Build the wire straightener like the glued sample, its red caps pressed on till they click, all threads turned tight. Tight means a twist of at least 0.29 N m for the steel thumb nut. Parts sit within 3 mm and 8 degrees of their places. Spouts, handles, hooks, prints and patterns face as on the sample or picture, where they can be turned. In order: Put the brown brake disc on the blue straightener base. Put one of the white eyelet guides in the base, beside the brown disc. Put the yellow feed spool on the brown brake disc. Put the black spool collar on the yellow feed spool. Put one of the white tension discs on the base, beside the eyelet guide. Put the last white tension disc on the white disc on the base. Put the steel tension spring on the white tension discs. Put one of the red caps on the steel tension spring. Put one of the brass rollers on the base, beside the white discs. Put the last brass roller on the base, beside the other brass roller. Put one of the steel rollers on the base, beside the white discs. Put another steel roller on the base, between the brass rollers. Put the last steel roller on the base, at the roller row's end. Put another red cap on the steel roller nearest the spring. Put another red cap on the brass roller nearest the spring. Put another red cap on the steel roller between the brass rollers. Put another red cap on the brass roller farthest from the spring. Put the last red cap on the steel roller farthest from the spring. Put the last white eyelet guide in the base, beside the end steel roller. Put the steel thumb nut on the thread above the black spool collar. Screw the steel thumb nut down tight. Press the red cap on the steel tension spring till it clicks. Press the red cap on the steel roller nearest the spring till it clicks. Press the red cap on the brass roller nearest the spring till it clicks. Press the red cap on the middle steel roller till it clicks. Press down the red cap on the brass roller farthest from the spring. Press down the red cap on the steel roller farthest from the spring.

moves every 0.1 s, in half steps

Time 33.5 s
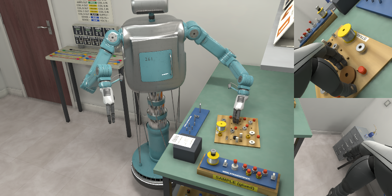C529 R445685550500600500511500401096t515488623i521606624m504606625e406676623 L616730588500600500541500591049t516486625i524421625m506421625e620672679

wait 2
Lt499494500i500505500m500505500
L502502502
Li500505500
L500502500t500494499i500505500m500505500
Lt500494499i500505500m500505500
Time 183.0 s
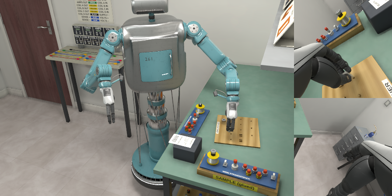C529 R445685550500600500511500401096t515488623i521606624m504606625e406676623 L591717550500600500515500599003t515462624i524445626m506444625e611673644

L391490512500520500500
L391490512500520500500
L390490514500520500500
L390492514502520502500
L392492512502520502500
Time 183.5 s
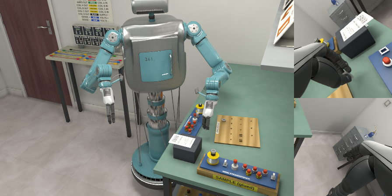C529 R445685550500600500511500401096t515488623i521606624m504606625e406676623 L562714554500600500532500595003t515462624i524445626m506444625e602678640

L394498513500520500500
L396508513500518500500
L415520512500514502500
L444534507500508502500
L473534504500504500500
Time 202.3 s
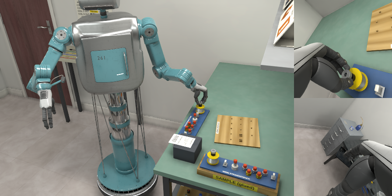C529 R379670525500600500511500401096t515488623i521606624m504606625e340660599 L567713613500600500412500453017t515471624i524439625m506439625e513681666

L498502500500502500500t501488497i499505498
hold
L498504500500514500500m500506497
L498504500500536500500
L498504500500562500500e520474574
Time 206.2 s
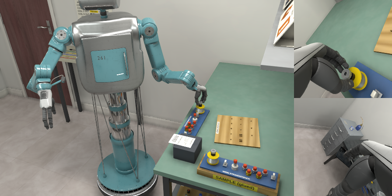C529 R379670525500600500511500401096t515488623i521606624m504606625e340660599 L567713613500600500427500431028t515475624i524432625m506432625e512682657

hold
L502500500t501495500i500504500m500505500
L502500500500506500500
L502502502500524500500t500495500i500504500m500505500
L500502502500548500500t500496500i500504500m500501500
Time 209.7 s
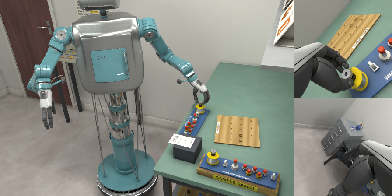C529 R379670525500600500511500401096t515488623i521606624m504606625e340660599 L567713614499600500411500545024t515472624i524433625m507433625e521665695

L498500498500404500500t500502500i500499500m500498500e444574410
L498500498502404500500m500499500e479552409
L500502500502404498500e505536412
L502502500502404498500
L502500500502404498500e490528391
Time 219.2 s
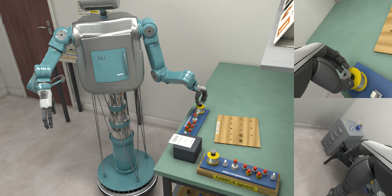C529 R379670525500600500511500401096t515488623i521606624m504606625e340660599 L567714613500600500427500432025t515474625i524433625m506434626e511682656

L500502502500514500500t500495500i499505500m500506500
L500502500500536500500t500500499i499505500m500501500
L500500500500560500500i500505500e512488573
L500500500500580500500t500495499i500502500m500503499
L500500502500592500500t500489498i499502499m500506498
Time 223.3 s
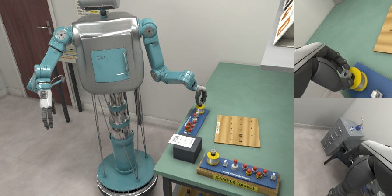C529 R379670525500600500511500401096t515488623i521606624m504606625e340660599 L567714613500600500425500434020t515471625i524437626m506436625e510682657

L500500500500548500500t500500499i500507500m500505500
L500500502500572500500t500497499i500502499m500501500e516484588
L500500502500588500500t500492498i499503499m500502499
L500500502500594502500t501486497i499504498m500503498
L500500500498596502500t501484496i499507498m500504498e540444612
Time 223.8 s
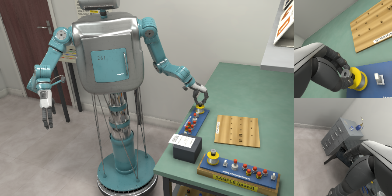C529 R379670525500600500511500401096t515488623i521606624m504606625e340660599 L567714613500600501400500499017t516470625i524438626m506438625e515677678

L502500502498596500500
L502498502498596500500t500486496m500505498
L502498500500596500500i498508497
L502500500500596500500e593386560
L502500502500596502500e603376538
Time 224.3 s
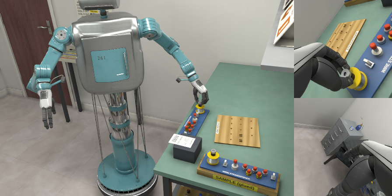C529 R379670525500600500511500401096t515488623i521606624m504606625e340660599 L567714614501600501435500576016t516469624i524438626m506437625e532654701

L502498502500590502500e591390513
L502498500498556502500
L502498500498522500500
L502498500
hold
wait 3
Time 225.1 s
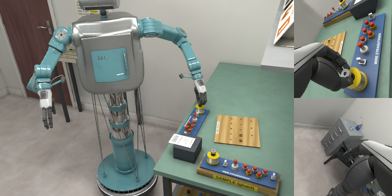C529 R379670525500600500511500401096t515488623i521606624m504606625e340660599 L567714614500600500465500594016t516469624i524438626m506437625e545639702

L502498500
L502496500
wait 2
Lt499490497i499506498m500504498e491510503
L502498500500494500500t500497499i500502499m500501499e479524505
L500498500500474500500t500501500i500499500m500499500e448558506
L500498500500452500500t500501500i500499500m500499500
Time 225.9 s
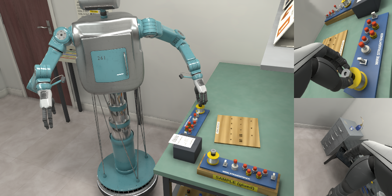C529 R379670525500600500511500401096t515488623i521606624m504606625e340660599 L567714614500600500458500591018t515470624i525437625m506436625e540645703

L500498500500430500500t500502500i499498500m500498500
L500500500500414500500t500502500i500498500m500498500
L498500498500406500500t500504500i500496500m500496500
L496500497500404500500i500497500m500498500e420588418
L498500498500402500500e450566411
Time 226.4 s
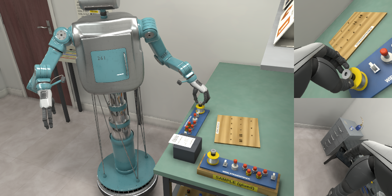C529 R379670525500600500511500401096t515488623i521606624m504606625e340660599 L567714614500600500411500545025t515473625i524433626m506433625e516671691

L498502498502404500500e488546415
L500502500502404500500e495538408
L502500500502404498500
L500500498502404498500
L498500498502410500500e490520393
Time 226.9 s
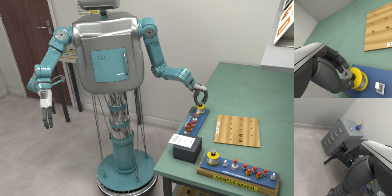C529 R379670525500600500511500401096t515488623i521606624m504606625e340660599 L567713614500600499412500452028t515475625i524432626m506432625e511681665

L498500498502444500500
L502500500502478500500
hold
hold
hold
hold
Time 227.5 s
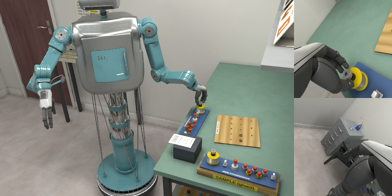C529 R379670525500600500511500401096t515488623i521606624m504606625e340660599 L567713613500600500427500431028t515475625i524432626m506432625e511682656

L500502500
hold
L500502500
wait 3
L500500500500502500500t500493500i500506500m500504500
L502500498500506500500
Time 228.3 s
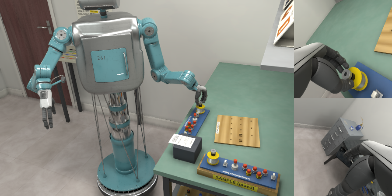C529 R379670525500600500511500401096t515488623i521606624m504606625e340660599 L567714613500600500427500432026t515474625i524433626m506433625e511682656

L502500498500524500500i500506500m500504501
L502500500500548500500t500500499i500506499m500504500
L502500502500572500500t501497499i500502499m500500499
L500500502500588500500t501491498i499503499m500502499e521472607
L498500502498594500500t500485496i499503499m500503498
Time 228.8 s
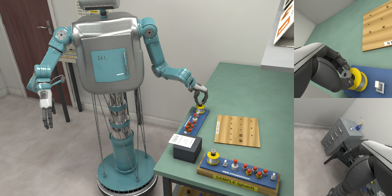C529 R379670525500600500511500401096t515488623i521606624m504606625e340660599 L568714613500600501404500474018t516471625i524439625m506437625e513679672

L500500502498596500500t500484495i499505498m500505498
L502500502500596500500t499486496i499506498e553430606
L502500502500596500500
L502500502500598502500
L504498503500598502500
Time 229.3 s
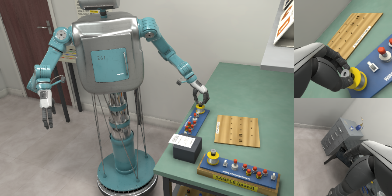C529 R379670525500600500511500401096t515488623i521606624m504606625e340660599 L567714613500600501418500557016t516469624i524438625m506437625e527660698

L504500503498596502500
L502500502498590500500e591390515
L504498501498556500500e553436501
L504498501500522500500
L504498501500504500500
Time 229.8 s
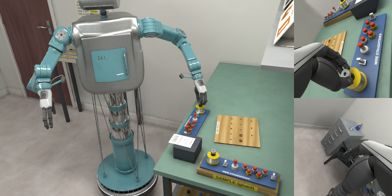C529 R379670525500600500511500401096t515488623i521606624m504606625e340660599 L567714614500600500465500594016t516469624i524438625m506437625e544640702

hold
Lt498488496m500506498
Lt499494498i499503499m500503499
L502500500500498500500t501500500i500501500m499500500e491510503
L502498500500486500500t500501500i500499500m500499500e463542506
L502498500500464500500t500501500i500498500m500498500
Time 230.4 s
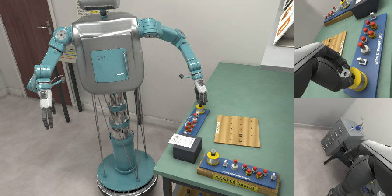C529 R379670525500600500511500401096t515488623i521606624m504606625e340660599 L567714614500600500461500592019t517470625i524437626m506436625e541643703

L500500500500440500500t499502500i500498500m500497500
L500500500500420500500t500502500i500497500m500497500
L500500498500408500500t500503500i500497500
L498500498500404500500
L498500498502404500500e439576415
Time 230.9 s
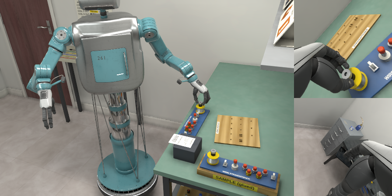C529 R379670525500600500511500401096t515488623i521606624m504606625e340660599 L567714614499600499411500545026t516473624i524433626m506433625e517669692

L498502498502404500500t499501500e478552415
L500500498502404498500e496540412
L502500500502404498500i499500500e509530410
L502500500502404498500e508526404
L502500500502404498500
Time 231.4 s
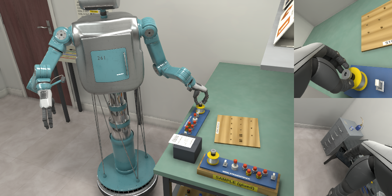C529 R379670525500600500511500401096t515488623i521606624m504606625e340660599 L567714613500600499408500460027t515474624i524432626m506433625e514680669

L500500498502424500500
L500500498502462500500
hold
L500502502500500500500
L500500500
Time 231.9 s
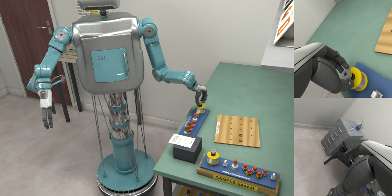C529 R379670525500600500511500401096t515488623i521606624m504606625e340660599 L567714613500600500427500432027t515474624i524432626m506433625e513682657

Lt500497500i500503500m500502500
L502500500t500495500i500505500m500504500
L502502500500506500500t500495500i500506500m500504500
L502502500500526500500t500495500i500506500m500504500
L500500500500548500500t500501500i500506500m500504500e512490559
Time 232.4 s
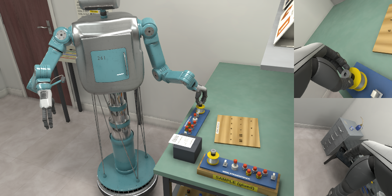C529 R379670525500600500511500401096t515488623i521606624m504606625e340660599 L568714613500600500422500437019t515471625i524437626m506436625e513682660

L500500502500570500500t500496499i500502499m500501500
L500500502500586500500t500491497i499503498m500502498
L500500500500594500500t500485496i499505498m500503498e532454611
L500500500500596500500t500485496i499506498m500504498
L502498502500598502500i499507498
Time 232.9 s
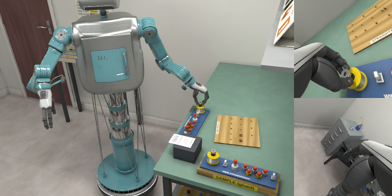C529 R379670525500600500511500401096t515488623i521606624m504606625e340660599 L567714613500600501400500508016t516469624i524438626m506438624e520672685

L502498502498598502500e561412593
L502498502498596500500
L502498502498596500500
L502498500500596502500
L502498500500590502500e592386505
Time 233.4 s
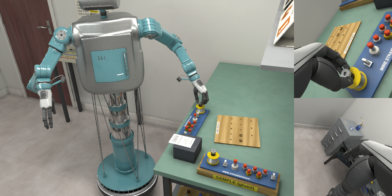C529 R379670525500600500511500401096t515488623i521606624m504606625e340660599 L567714614500600501442499582016t516468624i524437626m506437625e540646702

L504498501498556500500
hold
L502498500498504500500t499491497i499507498
Lt499489497i499508498
L502498498500500500500t499493498i499506498m500504499
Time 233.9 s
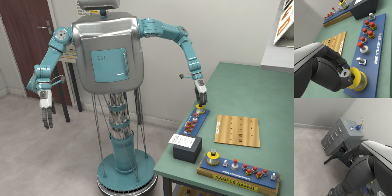C529 R379670525500600500511500401096t515488623i521606624m504606625e340660599 L567714614500600499465500594016t516469624i524438626m506437625e547637702

Lt500496499i499503499m500502500e496506501
L502498500500498500500t500499500i499500500m500499500
L502498500500486500500t500500499i500499500e466538509
L502500500500464500500t500501500i500498500m500498500
L500500500500440500500t500501500i500498500m500497500
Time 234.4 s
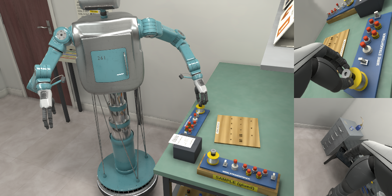C529 R379670525500600500511500401096t515488623i521606624m504606625e340660599 L568714614500600500454500589020t516471624i524436626m506436625e540645703

L498500500502420500500t500502500i500497500m500496500
L498500498502408500500t500503500i500497500m500498500
L498500498500404500500t500502500
L498500500500404500500e427586413
L500500500502404498500m500499500e453566407
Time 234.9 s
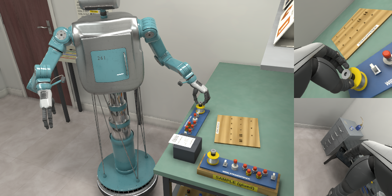C529 R379670525500600500511500401096t515488623i521606624m504606625e340660599 L568714614499600499404499529026t516474624i524432626m506433625e516671689

L500502498502404498500e483548406
L500500498502402498500e503534407
L502500500502402500500
L502500498500404500500e492524391
L500500498502426500500t499500500
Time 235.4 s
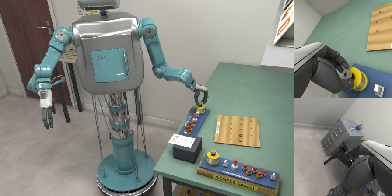C529 R379670525500600500511500401096t515488623i521606624m504606625e340660599 L568714613499600499412499452027t516474625i524432626m506432625e513681663

L500500500502462498500
hold
hold
hold
Lt500497500i500505500m500502501
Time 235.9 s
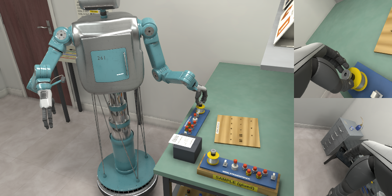C529 R379670525500600500511500401096t515488623i521606624m504606625e340660599 L568714613500600500427500432027t515474625i524432626m506432625e512682658

L500500500500506500500t500494500i500507500m500504501
L500500500500526500500i500507499m500505500
L500500500500548500500t500499500i500507500m500506500
L502500500500570500500i499502499m500506499
L502500502500588500500t500495499i499502499m500501499e525470604
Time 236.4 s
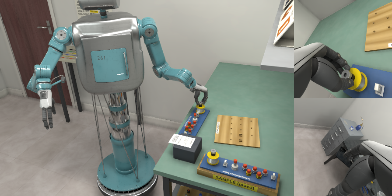C529 R379670525500600500511500401096t515488623i521606624m504606625e340660599 L568714613500600500406500465018t515472625i524439626m506439626e514680668

L500500502500596500500t500488497i499503498m500501498
L498500500500596500500t501484495i499506498m500502498e542440611
L500500500500596502500t500484495i499507498m500504498
L502498502498596502500t500486496
L502498502498596500500e574400577
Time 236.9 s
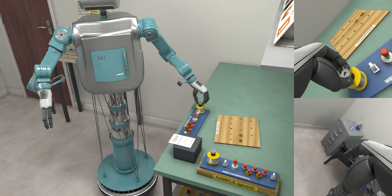C529 R379670525500600500511500401096t515488623i521606624m504606625e340660599 L567714613500600500413500550016t516469624i524438626m506438625e525664695

L502498500498596500500
L502498500500596502500i498508497e598378531
L502498500500588502500e588390507
L504498501498556500500e553434497
L504498501498522500500
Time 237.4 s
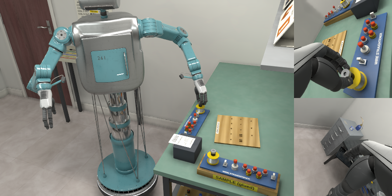C529 R379670525500600500511500401096t515488623i521606624m504606625e340660599 L567714614500600500464500593016t516469624i524438625m506437625e546638702

Lt499490497i499508498
L502498498t499491497i499507498m500504499
Lt499492498
Lt500495499i499503499m500502500
L502498500500498500500t500499500i500499500m500499500e491508503
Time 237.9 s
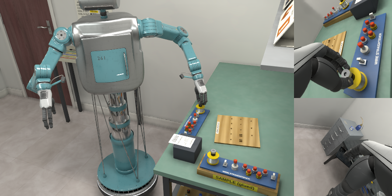C529 R379670525500600500511500401096t515488623i521606624m504606625e340660599 L567714613500600500465500594017t516470624i524438625m506437625e546638702

L502498500500486500500t500500499e462542508
L502500500500464500500t500501500i500498500m500498500
L500500500500440500500t500501500i500498500m500497500
L498500500500420500500t500502500i500497500m500496500
L498500500500408500500t500502500i500497500m500498500
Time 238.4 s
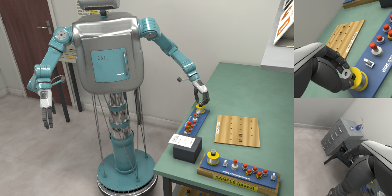C529 R379670525500600500511500401096t515488623i521606624m504606625e340660599 L568714614500600500425500567024t515473624i524434626m506433625e529657701

L498500498500404500500
L498500498502404500500m500499500e432582412
L498502498502404500500e463560409
L500502500502402500500e494542412
L502500500502402498500e501536407
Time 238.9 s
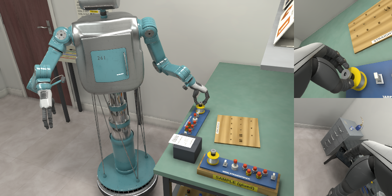C529 R379670525500600500511500401096t515488623i521606624m504606625e340660599 L568714613499600499401499485026t515474624i524432626m506432625e514676679

L502498500502404498500
L500500498502404500500
L500500498502424500500e492514412
L500500500502462498500
hold
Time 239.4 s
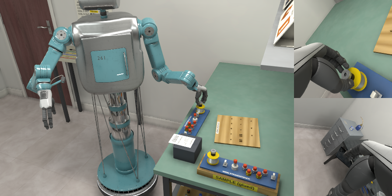C529 R379670525500600500511500401096t515488623i521606624m504606625e340660599 L568714613500600500427500432026t515474624i524432626m506432625e512682657

hold
hold
Lt500497500i499504500m500502500
L500502500500506500500t500494500i499506500m500505500
L500502500500524500500i500506500
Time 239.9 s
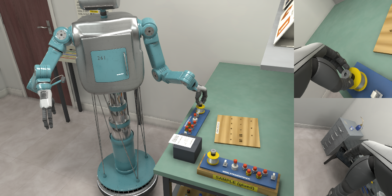C529 R379670525500600500511500401096t515488623i521606624m504606625e340660599 L568714613500600500425500434020t516471625i524437626m506435625e512682658

L500500500500548500500t499500500i500506500m500505500
L500500500500572502500i500501499m500502500
L502500502500588502500t500493498i499503499m500502499e525470606
L500500502500594500500t501487496i499504498m500503498
L500500500498596500500t501484495i499506498m500504498
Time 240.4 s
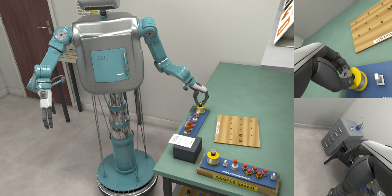C529 R379670525500600500511500401096t515488623i521606624m504606625e340660599 L568714613500600501400500491018t516471624i524438625m506438625e516676679

L500498500498596500500t500485496i499507498e552428604
L502498502498596500500
L502498500500596500500
L502498500500596502500t500487496
L502498500500596502500
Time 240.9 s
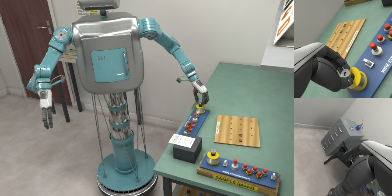C529 R379670525500600500511500401096t515488623i521606624m504606625e340660599 L567714613500600501435499576016t516469624i524438626m506437625e533654701

L502498500498590502500e589388513
L504498501498556500500
L504498501498520500500
Lt500490498
L502498498500500500500t500491498i499507498m500504499
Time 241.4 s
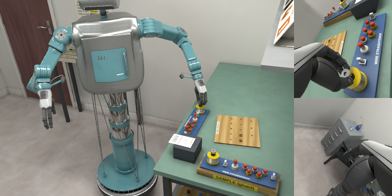C529 R379670525500600500511500401096t515488623i521606624m504606625e340660599 L567714614500600500464500593017t516469624i524438626m506437625e546638702

Lt500492498i499506498
Lt500495498i499503499m500501499
Lt500499500i500499500m500499500e491510503
L502498500500486500500t500500499e464540508
L500498500500464500500t500501500i500498500m500498500
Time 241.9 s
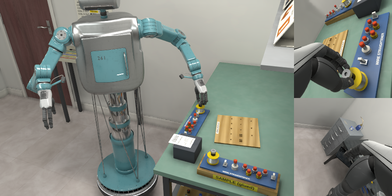C529 R379670525500600500511500401096t515488623i521606624m504606625e340660599 L568714613500600500458500591020t516471624i524436626m506437625e543642702

L500500500500440500500t500501500i500498500m500497500
L498502500500420500500t500502500i500497500m500496500
L498502500500408500500t500503500i500497500
L498500498500404500500
L498500498502404500500t500501500i500498500e432582412
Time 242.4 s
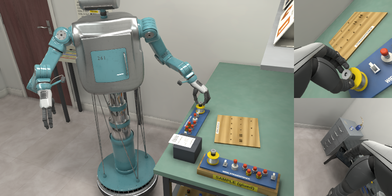C529 R379670525500600500511500401096t515488623i521606624m504606625e340660599 L568714613500600499407500537027t516475624i524433626m507433625e519668693

L498500500502404500500t499500500e461562408
L500500500502402500500e491542411
L502502500502402498500e500534405
L502500498502404498500
L500500498502404500500
